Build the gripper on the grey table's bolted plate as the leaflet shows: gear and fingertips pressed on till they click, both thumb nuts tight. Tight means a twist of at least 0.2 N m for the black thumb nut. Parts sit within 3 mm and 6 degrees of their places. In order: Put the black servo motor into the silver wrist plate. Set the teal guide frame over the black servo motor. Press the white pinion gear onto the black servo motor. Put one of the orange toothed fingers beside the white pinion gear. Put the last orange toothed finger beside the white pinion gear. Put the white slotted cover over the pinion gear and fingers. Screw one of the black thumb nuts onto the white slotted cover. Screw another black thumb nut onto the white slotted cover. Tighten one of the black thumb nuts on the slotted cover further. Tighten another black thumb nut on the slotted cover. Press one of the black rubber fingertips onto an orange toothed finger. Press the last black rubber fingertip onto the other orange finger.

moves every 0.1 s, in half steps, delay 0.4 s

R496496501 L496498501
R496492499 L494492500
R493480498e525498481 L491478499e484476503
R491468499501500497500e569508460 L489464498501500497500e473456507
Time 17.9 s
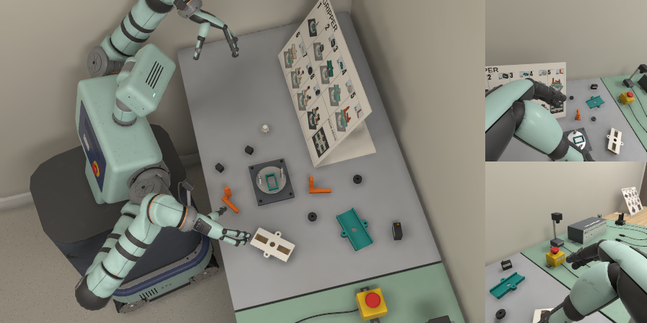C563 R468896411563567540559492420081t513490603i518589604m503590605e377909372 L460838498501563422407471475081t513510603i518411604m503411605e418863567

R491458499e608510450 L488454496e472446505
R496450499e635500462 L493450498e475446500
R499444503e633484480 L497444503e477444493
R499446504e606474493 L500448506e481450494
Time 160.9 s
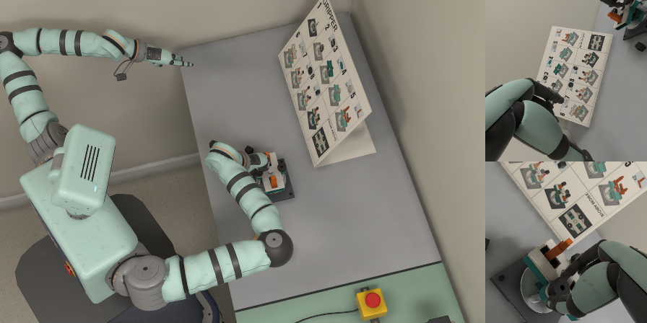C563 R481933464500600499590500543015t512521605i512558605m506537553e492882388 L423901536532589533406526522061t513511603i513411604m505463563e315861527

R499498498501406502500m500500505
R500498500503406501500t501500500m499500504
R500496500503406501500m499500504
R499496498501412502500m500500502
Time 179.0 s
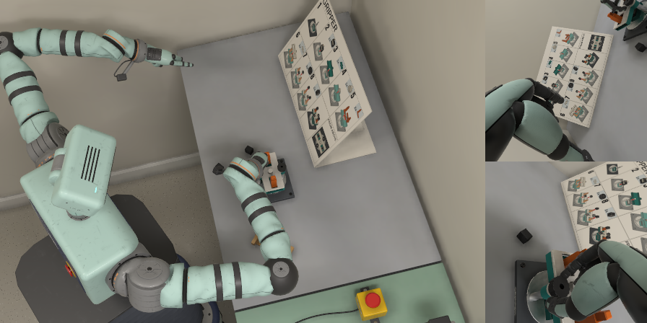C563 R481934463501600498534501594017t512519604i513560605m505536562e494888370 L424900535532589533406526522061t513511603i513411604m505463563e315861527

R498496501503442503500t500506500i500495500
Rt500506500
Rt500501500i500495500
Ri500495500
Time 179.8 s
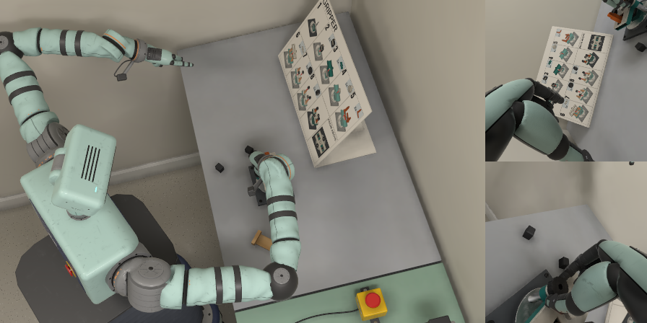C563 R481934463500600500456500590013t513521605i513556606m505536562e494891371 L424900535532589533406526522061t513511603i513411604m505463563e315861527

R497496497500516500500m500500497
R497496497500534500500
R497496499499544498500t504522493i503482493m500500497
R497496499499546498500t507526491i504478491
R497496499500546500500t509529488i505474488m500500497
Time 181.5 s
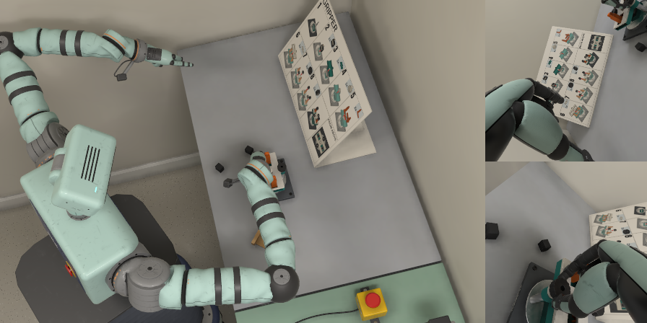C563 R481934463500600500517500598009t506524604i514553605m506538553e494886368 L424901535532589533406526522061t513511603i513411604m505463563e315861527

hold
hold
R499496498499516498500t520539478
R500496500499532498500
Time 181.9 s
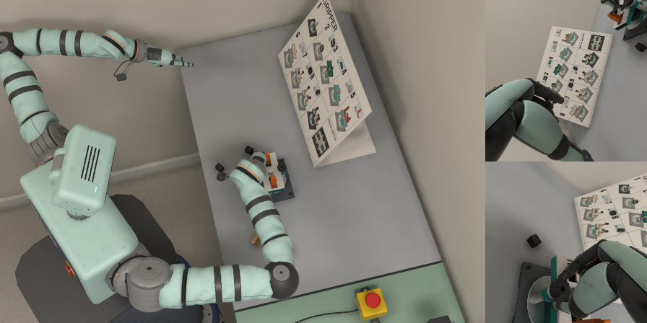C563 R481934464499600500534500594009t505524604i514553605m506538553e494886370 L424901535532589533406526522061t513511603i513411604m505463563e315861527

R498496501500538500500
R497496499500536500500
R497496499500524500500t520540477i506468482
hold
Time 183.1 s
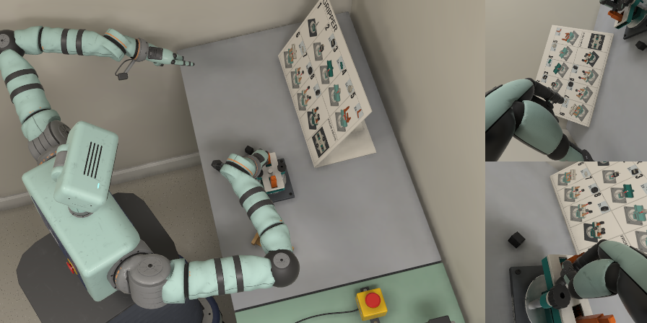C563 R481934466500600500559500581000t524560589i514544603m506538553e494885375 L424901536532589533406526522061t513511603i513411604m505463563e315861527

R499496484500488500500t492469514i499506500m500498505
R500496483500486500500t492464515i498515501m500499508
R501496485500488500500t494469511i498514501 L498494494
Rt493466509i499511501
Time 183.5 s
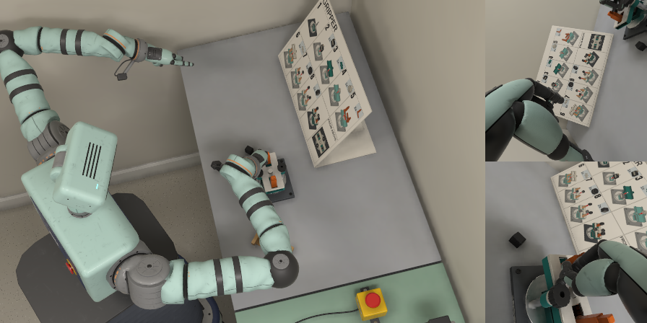C563 R481934465500600500558500582000t524559589i514546604m506538553e494885375 L424901536532589533406526522061t513511603i513411604m505463563e315861526

Rt491459509i500504500m500500502
Rt488455508i500501500
Rt485450506i500501500
Rt483448506
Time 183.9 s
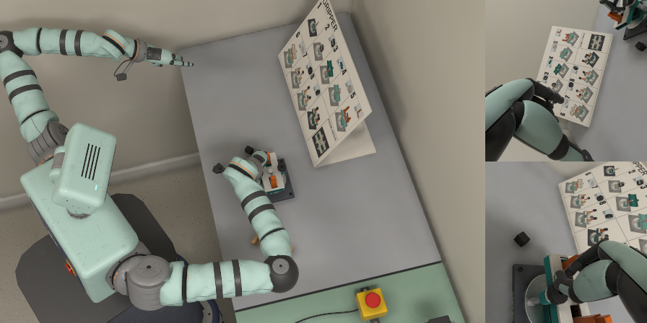C563 R481934465500600500550499586000t523547596i512560605m506536561e494885373 L424901536532589533406526522061t513511603i513411604m505463563e315861527

Rt483448505i500504500
R498498482t484448505i500506501
R500500487t482449504
R501496489500500500500t482451503i499506501
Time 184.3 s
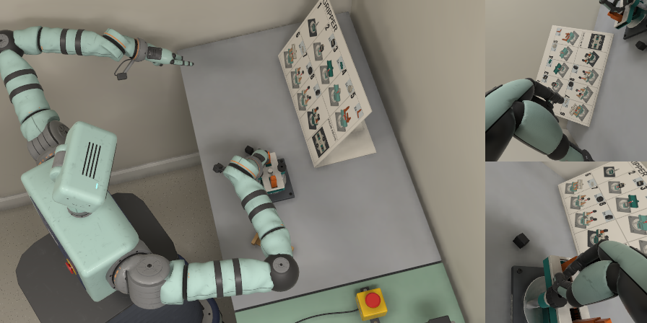C563 R482934466501600501551499586000t521543596i512558605m506536562e494885373 L424901536532589533406526522061t513511603i513411604m505463563e315861527

R502492487i499506501
R501484485t483454501
R500474483t483455501m499501501
R501468478t483456500i499507500
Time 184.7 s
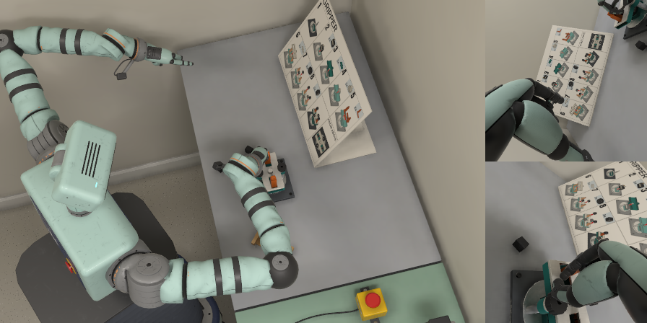C563 R481933467501600501550499586000t518539600i513559605m506536562e494885374 L423901536532589533406526522061t513511603i513411604m505463563e315861527

R499484473498500501500t489472498
R497496484t505509501i500499499
Rt510519503i500497500
R501500502498500501500t509518502i500497500
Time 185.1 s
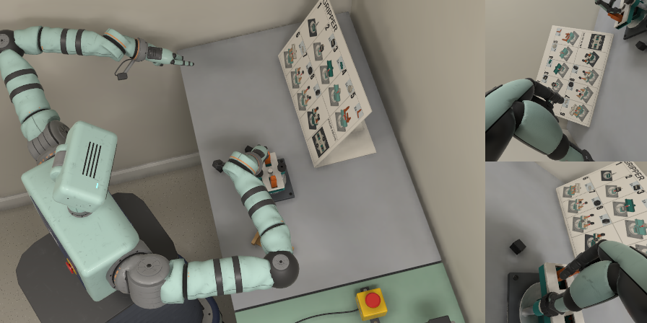C563 R482930466501600501551499586026t507511605i513562606m505536562e494884374 L424900536532589533406526522061t513511603i513411604m505463563e315861527

Rt505510500i500498500
Rt503504500
hold
hold
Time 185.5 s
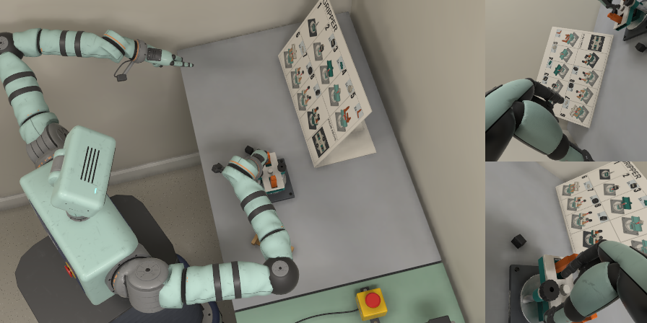C563 R481929463500600500551500586026t509511605i513563606m505537562e494883372 L424901535532589533406526522061t513511603i513411604m505463563e315862527

R499496496
hold
hold
hold
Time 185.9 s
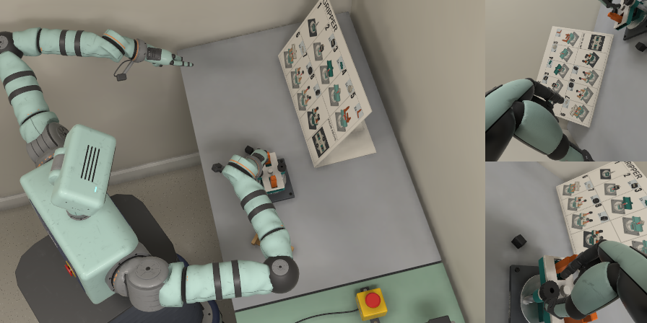C563 R481929463500600500551500586020t513517605i513562606m505537562e494882372 L424900535532589533406526522061t513511603i513411604m505463563e315861527

hold
R499506498t500501500i500499500
R499516498
R499520498
R499518498
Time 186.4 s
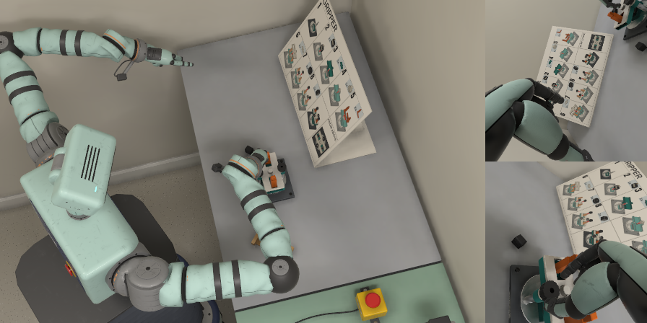C563 R481929463500600500551500586020t513517605i513562606m505537562e494882372 L424900536532589533406526522061t513511603i513411604m505463563e315861527

R499508498
hold
R499498496
hold
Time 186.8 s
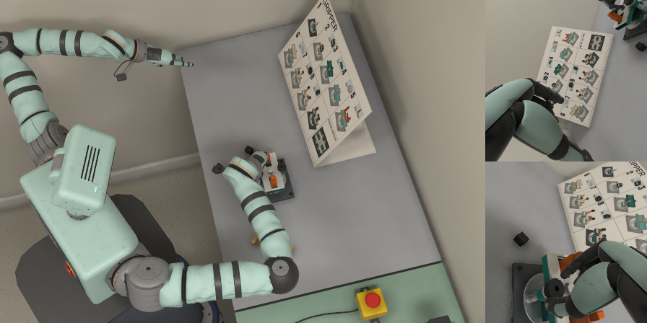C563 R481932463500600500551500586019t513518605i513561606m505537562e494884372 L424900535532589533406526522061t513511603i513411604m505463563e315861527

hold
hold
R500498500
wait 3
R499498498500454500500i500499500
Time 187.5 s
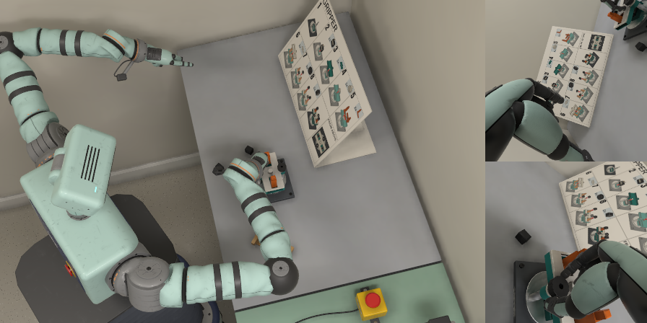C563 R481934463500600500551500586019t513518605i513561606m505537562e494885372 L424900535532589533406526522061t513511603i513411604m505463563e315861527

R499498498498406501500
R501496496501392502500e500512481
R501494497503398501500t500504500i500497500
R500496500504436501500t500506500i500494500
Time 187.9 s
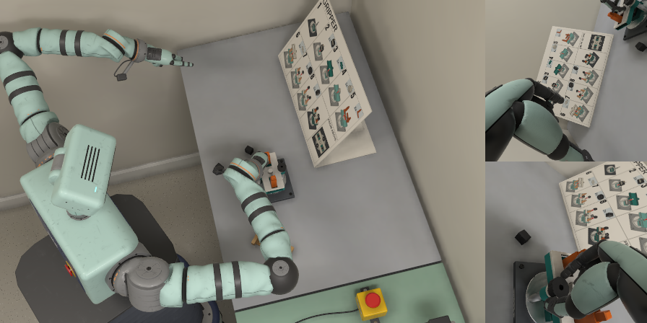C563 R481934464500600499546501589019t513518605i513561606m505537562e494886372 L424900536532589533406526522061t513511603i513411604m505463563e315861527

R498496501t500506500
Rt500501500i500494500
Rt500501499i500494500
Rt501511497i501491497
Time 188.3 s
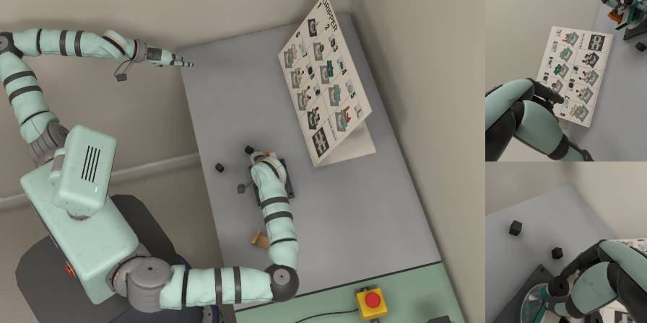C563 R481934463500600499473501596016t513520605i513559606m505537562e494888369 L424900535532589533406526522061t513511603i513411604m505463563e315861527

Rt502526491i503478491m500500498
Rt504538483i506468482m500500497
R499496498500502500500t504540480i507466480
R499496498500518500500i508465479m500500497
R497496497500536500500
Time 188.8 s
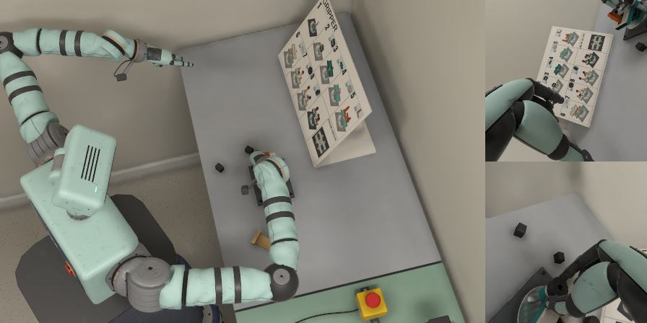C563 R481934464500600500470500595012t513521605i513554606m505537562e494889369 L424900535532589533406526522061t513511603i513411604m505463563e315861527

R495496498500544500500m500500497
R497496499500544500500
R497496499500544500500
R497496499500542500500t510538480m500500498
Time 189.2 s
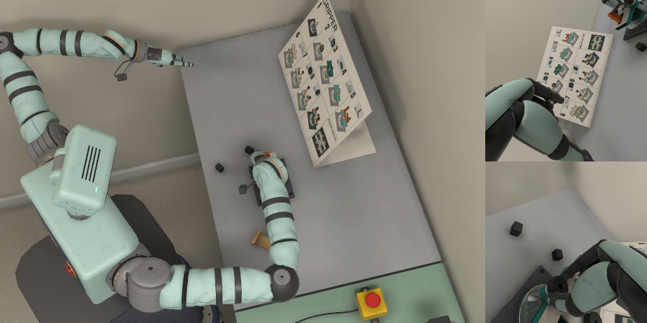C563 R481934463500600500480500598009t513523604i513553605m505537559e494888369 L424900535532589533406526522061t513511603i513411604m505463563e315861527

R499496498502526499500
R499496498
R499496498500502500500t515538480i506467480m500500498
hold
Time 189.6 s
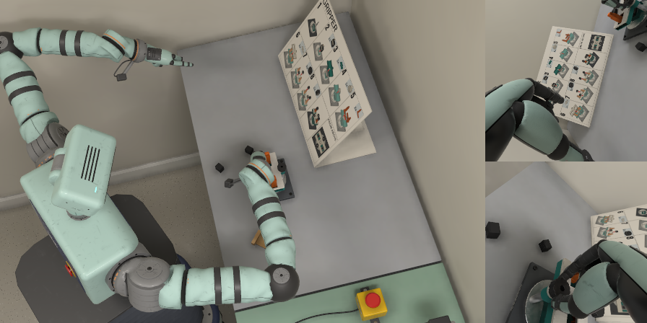C563 R481934464500600500513500599008t506524604i514552605m505537556e494886368 L424900535532589533406526522061t513511603i513411604m505463563e315861527

hold
R499496498500516500500t517538480i506467480m500501499
R499496498500530500500
R500496500500536500500
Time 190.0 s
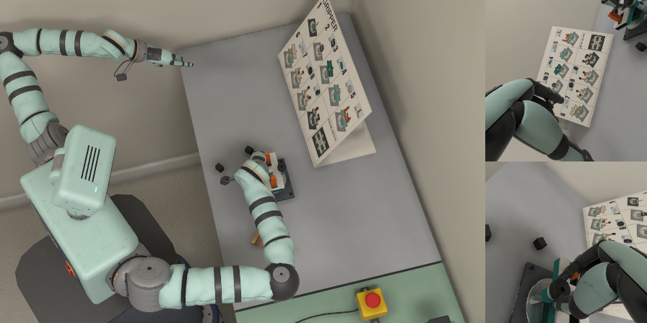C563 R481934464500600500521500598008t505524604i514552605m505537554e494885369 L424900535532589533406526522061t513511603i513411604m505463563e315861527

R499496498499534498500
R499496498499522498500t520538479i506468481
R499494498500508500500
Rt523539479
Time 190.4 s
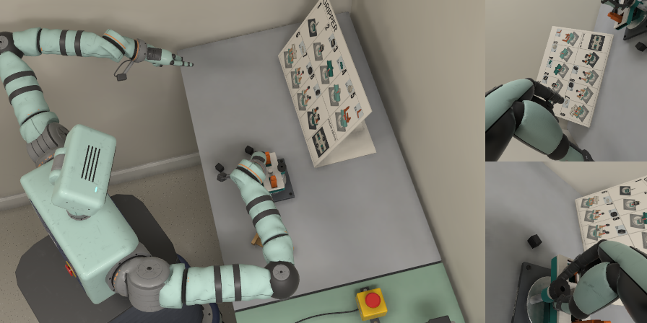C563 R481934464500600500535500594008t504524603i515551605m505538553e494885370 L424900536532589533406526522061t513511603i513411604m505463563e315861527

hold
Rt524539478i506469481
hold
hold
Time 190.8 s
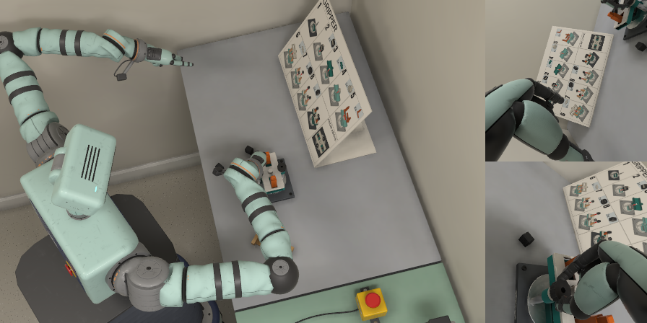C563 R481934464500600500547500589007t502524603i515550604m505538553e494885372 L424900536532589533406526522061t513511603i513411604m505463563e315861527

R498494494
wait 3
R499494496500516500500
R499494498500528500500
R499494498500532500500
R499494496500532500500
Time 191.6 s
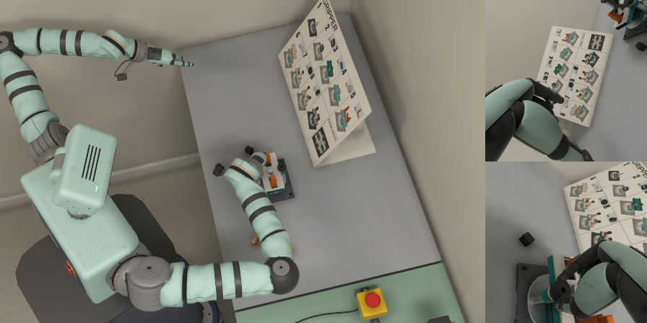C563 R481934464500600500546500589007t502524603i515551605m505538553e494885372 L424901536532589533406526522061t513511603i513411604m505463563e315861527

R499494496499520498500
hold
hold
R500492494498498501500t521532487i503475487
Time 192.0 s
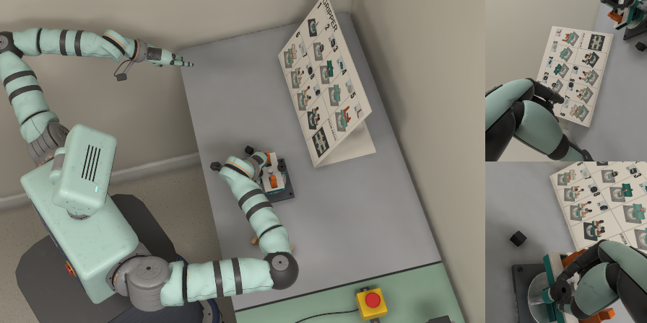C563 R481934464499600501562500579006t500525602i515550604m505538553e494885375 L424900536532589533406526522061t513511603i513411604m505463563e315861527

R502492493498492501500t509511499i500491497
R503494490500490500500t500499500i500501500
R505494490500488500500t500499500
Rt501498500i500501500
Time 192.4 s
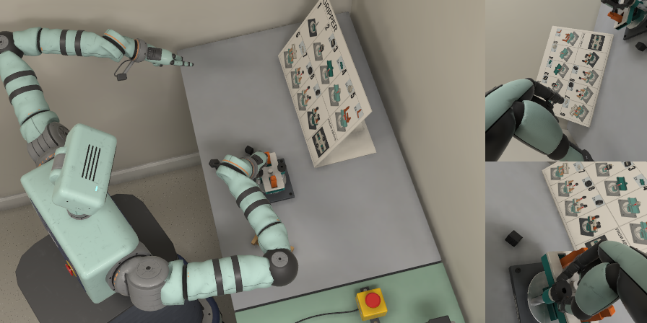C563 R481934464500600500565500576006t499525602i515549604m505538553e494884377 L424901536532589533406526522061t513511603i513411604m505463563e315861527

R504496492499498498500t501497500i500500499
Rt502493500i499504499m500500501
R502498495500500500500t508494501i499507500m500499505
Rt510496502i498508501m500498506
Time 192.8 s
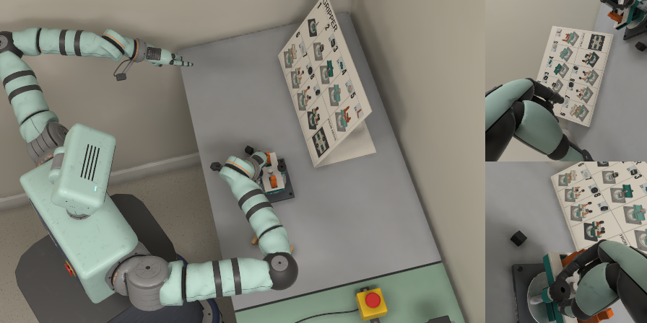C563 R481934464500600500558500581009t498524602i516553605m505538553e494884374 L423900536532589533406526522061t513511603i513411604m505463563e315861527

Rt509499502i497505501m500499506
Rt506501501i498500500m500500505
Rt504501501
R498498501t503501500
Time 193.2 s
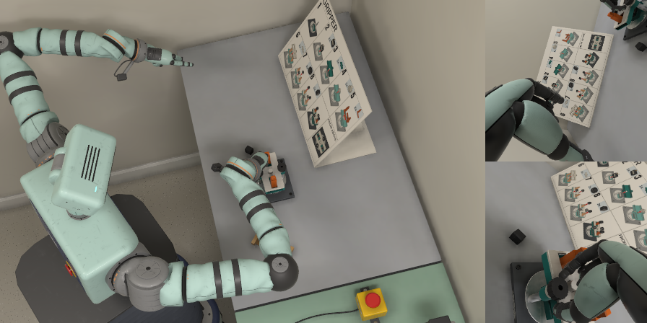C563 R481934463500600500558500582018t503518603i515559605m505537556e494884374 L424900535532589533406526522061t513511603i513411604m505463563e315862527

R498500501
Ri500499500
hold
hold
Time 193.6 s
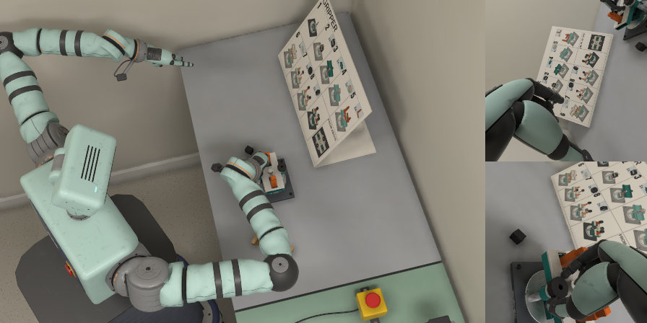C563 R481934463500600500558500582018t511518605i513561605m505536561e494884374 L424900535532589533406526522061t513511603i513411604m505463563e315861527

R499496496500458500500
R499498496500416500500
R501498496500402500500
R501496497501400502500
R502494499503402501500
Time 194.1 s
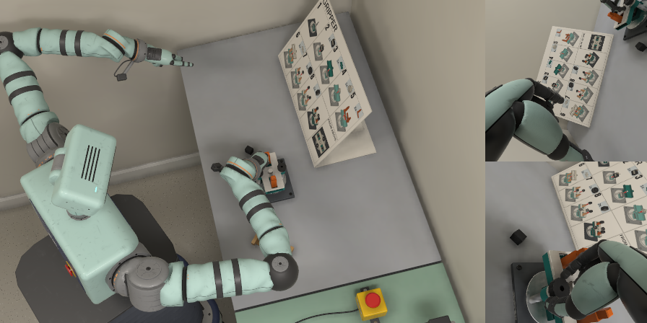C563 R481934464500600500558500582017t513519604i513560605m505537562e494884374 L424900535532589533406526522061t513511603i513411604m505463563e315861527

R500494500503408501500t500502500i500497500
R498496501503442501500t500505500i500495500
Ri500495500
Rt500499500i500495500
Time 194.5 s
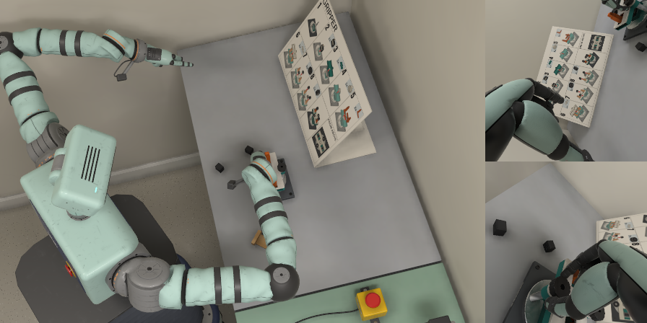C563 R481934463500600498492502600017t513519604i513560605m505537562e494885369 L424900535532589533406526522061t513511603i513411604m505463563e315861527

Rt500499500i500495500
Rt500502500i500499500
Rt501517496i502486495m500500499
Rt503529490i504475489m500500497
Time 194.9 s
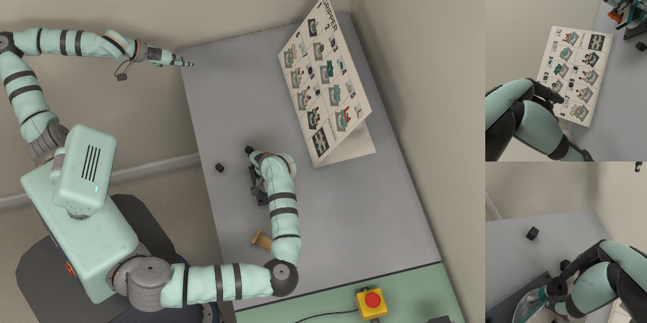C563 R481934464500600500450500587014t513520605i513556605m505537562e494889372 L424901536532589533406526522061t513511603i513411604m505463563e315861527

R499498496500502500500t503530489i504474488
R499496496500518500500t504530488i504474487m500500497
R497496497500538500500i503473487m500500497
R495496498500544500500t506531487i504471485
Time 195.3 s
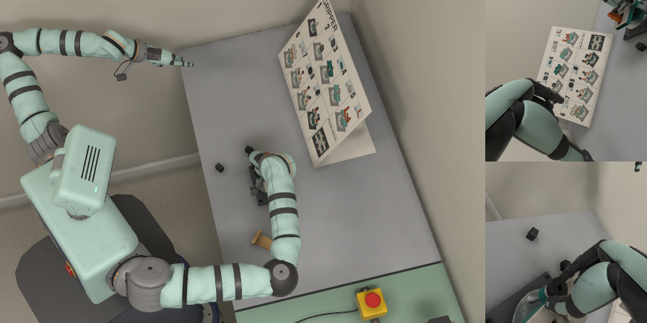C563 R481934464500600500450500587012t513520605i513554605m505537562e494889372 L424900536532589533406526522061t513511603i513411604m505463563e315861527

R497496497500544500500t508532486i504470485m500500497
R497498499500546500500t511534484i505469483
R499496498500544500500t514537481i506467480m500500498
R499496498500526500500t517538481m500500498
